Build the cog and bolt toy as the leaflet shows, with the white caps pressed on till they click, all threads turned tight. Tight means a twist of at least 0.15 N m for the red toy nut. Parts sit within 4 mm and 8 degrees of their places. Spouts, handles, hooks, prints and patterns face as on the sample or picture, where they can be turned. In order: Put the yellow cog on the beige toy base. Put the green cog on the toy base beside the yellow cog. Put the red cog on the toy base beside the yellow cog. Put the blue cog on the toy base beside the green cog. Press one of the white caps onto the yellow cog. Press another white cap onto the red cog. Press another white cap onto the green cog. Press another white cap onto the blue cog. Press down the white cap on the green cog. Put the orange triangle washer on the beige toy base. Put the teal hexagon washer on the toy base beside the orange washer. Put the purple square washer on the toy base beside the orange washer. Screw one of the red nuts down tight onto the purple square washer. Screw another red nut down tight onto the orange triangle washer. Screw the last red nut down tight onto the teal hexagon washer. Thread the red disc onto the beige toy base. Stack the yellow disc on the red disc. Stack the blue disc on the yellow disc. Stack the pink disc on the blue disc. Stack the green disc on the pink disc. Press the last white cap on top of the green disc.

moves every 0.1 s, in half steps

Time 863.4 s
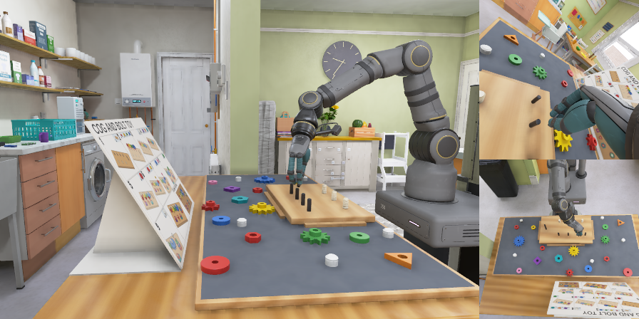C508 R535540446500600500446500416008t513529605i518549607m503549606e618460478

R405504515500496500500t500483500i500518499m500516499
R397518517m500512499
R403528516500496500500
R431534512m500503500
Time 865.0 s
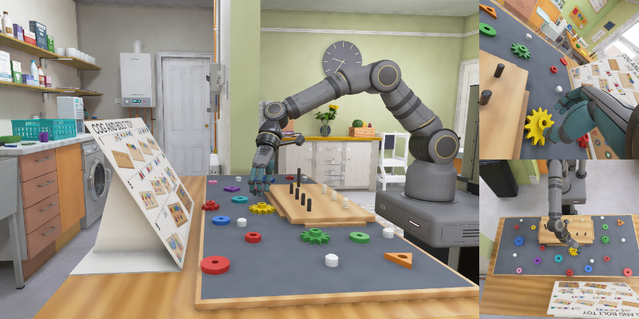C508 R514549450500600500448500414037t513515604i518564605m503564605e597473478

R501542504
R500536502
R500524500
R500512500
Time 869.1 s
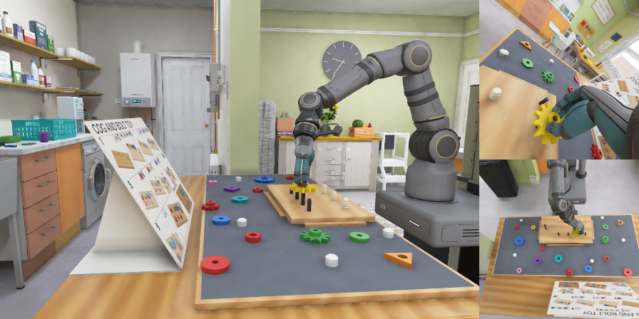C508 R540541446500600500457500410018t513524604i518554606m504554605e618459479

hold
R500508502500498500500t501508498
R500514502
R500520502
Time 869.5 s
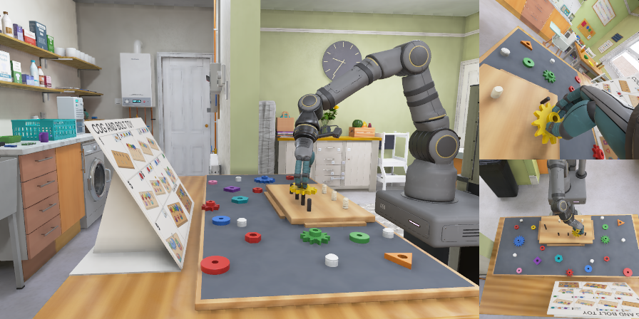C508 R540543446500600500458500409017t513524604i518554606m504554605e617460479

R500520502
R500528502
R500534502
R500534500
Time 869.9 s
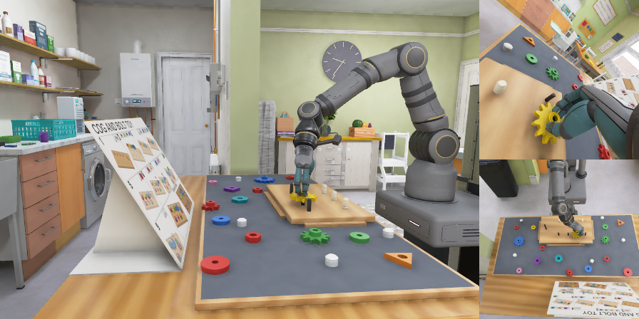C508 R540547446500600500458500409017t513524604i518554606m504554605e616460479

R498526500
R500516500
R500508502
R500504502
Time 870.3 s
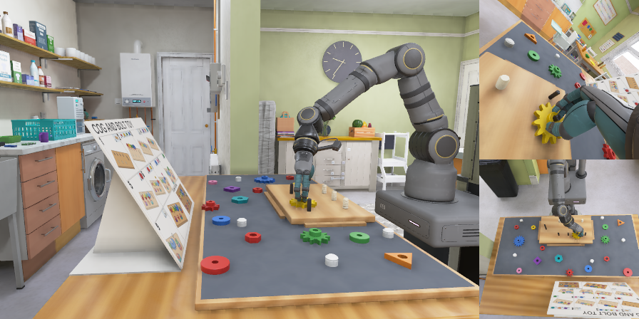C508 R540550446500600500458500409017t513524604i518554606m504554605e614461479

hold
hold
hold
R498498500t500504499i500497499m500499500
Rt501500500i500499500m500499500
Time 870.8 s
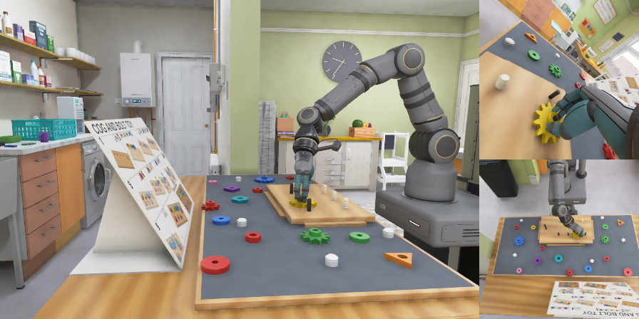C508 R540550446500600500458500409018t513524604i518554606m504554605e614461479

Rt500499500i500501500m500501500
R500498502t500498500i500502500m500502500
Rt500498500i500503500m500503500
R500496502t500497500i500503500m500503500
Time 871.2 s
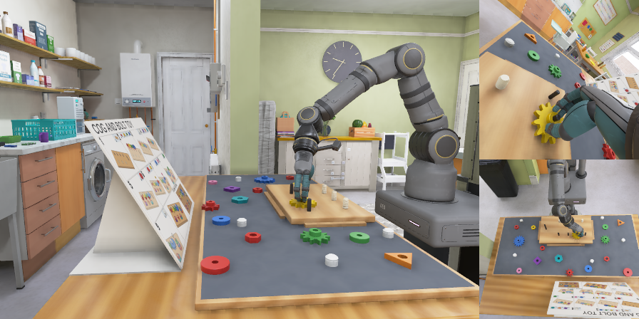C508 R540550446500600500458500409024t513521604i518557606m503557605e614461479

R500482500t500492500i500509500m500508500
R500466498500502500500m500508500
R498462482500512500500m500507500
R497468462500524500500
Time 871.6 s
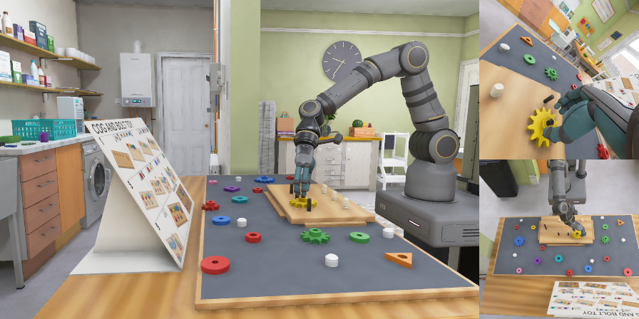C508 R540545444500600500454500411038t513514604i518565606m503565605e616460479

R495478431500534500500
R493484407500538500500
R490490392500538500500
R490496383498538500500
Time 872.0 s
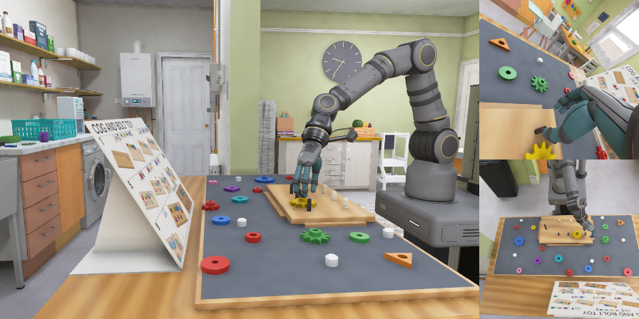C508 R539543428500600501435501424039t513514604i518565606m503566605e619460474

R490502383498538500500
R492508385498538500500
R491514397498538500500
R493518415498536502500
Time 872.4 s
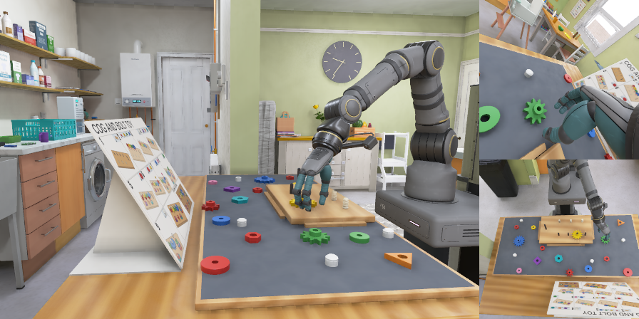C508 R537545408501600500419501441039t513514604i518565606m503566605e617463463

R495516444498528502500
R497512470500518502500
R498508490500510500500
R500506500500506500500
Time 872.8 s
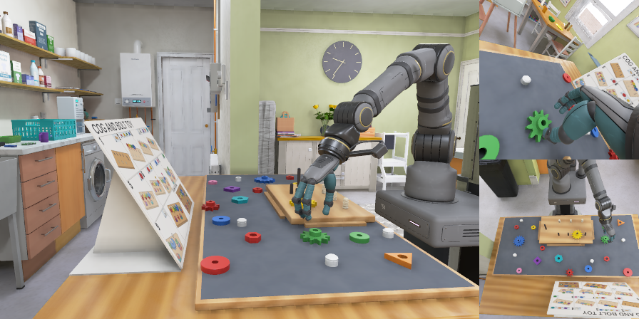C508 R537547402500600501413500451039t513514604i518565606m503566605e619466454

hold
hold
hold
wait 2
R498518502t500501500i499499500m500498500
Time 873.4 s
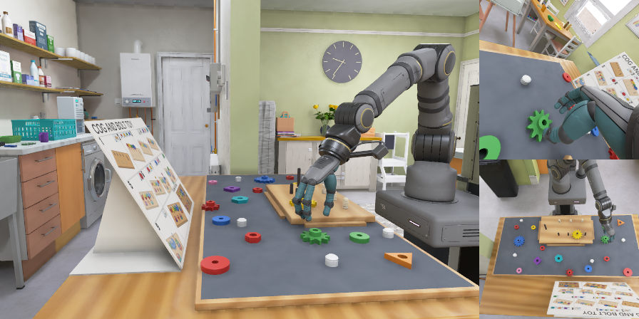C508 R537547402500600500413500451039t513514604i518565606m503566605e619466454

R499534504
R499542504
R499536504
R500524500
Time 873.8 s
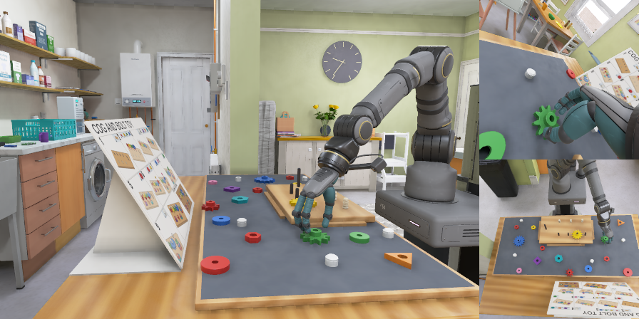C508 R537554402500600500413500451037t513515604i517564606m503564605e617467452

R500512500
R498504502
hold
hold
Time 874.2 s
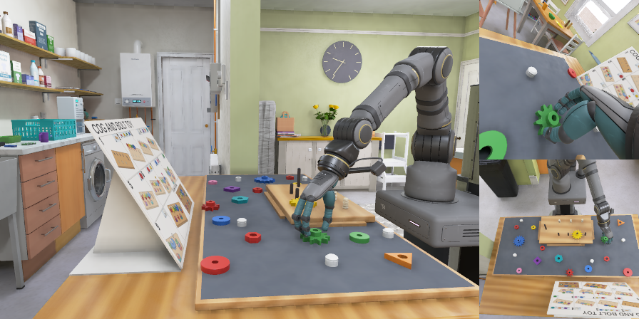C508 R537555402500600500413500451037t513515604i517564606m503564605e616468452

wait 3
R500500500t500505500i500494500m500495500
R500502500
R500502500i500494500m500495500
Rt500504500i500493500m500495500
